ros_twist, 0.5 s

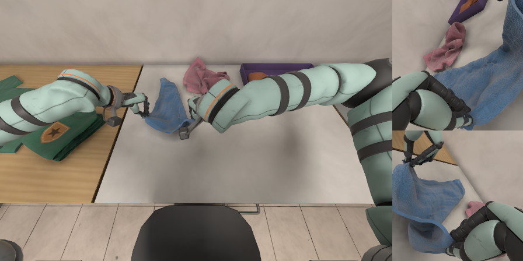R 443 2 924, 8 3 -100, 93 35 8, 0, tips 11 35 104, 18 39 105, 4 40 105. L 489 183 895, 4 -3 -100, -81 58 -5, 0, tips 13 -32 105, 18 -42 105, 4 -43 106. Base. Head 0 45. Camera 190 1 1264, 52 0 -85, 0 -100 0

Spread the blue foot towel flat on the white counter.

right_twist: {linear: {x: 0.045, y: 0.000, z: 0.015}, angular: {x: 0.04, y: -0.10, z: -0.05}}
right_gripper: {position: 0.000}
right_thumb: {thumb_x: 0.000, thumb_y: 0.000, thumb_z: 0.000}
right_index: {index_x: 0.000, index_y: 0.000, index_z: 0.000}
right_middle: {middle_x: 0.000, middle_y: 0.000, middle_z: 0.000}
left_twist: {linear: {x: -0.006, y: 0.027, z: 0.069}, angular: {x: -0.09, y: -0.14, z: 0.19}}
left_gripper: {position: 0.000}
left_thumb: {thumb_x: 0.000, thumb_y: 0.000, thumb_z: 0.000}
left_index: {index_x: 0.000, index_y: 0.000, index_z: 0.000}
left_middle: {middle_x: 0.000, middle_y: 0.000, middle_z: 0.000}
cmd_vel: {linear: {x: 0.000, y: 0.000}, angular: {z: 0.000}}
head: {pan: 0.00, tilt: 0.00}
